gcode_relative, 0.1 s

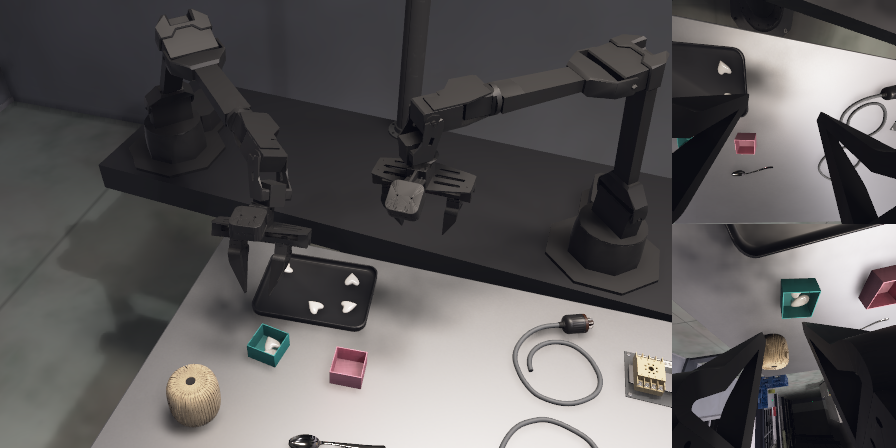R 479 -49 104, 50 8 -86, -20 98 -2, 36. L 319 168 176, -4 6 -100, 2 100 6, 66. Camera 1096 321 868, -70 -27 -66, -36 93 0

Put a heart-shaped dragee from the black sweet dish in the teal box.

T1 G91 G1 X-7.1 Y-6.7 Z4.3 A0.0 B0.0 C0.0 S49.8
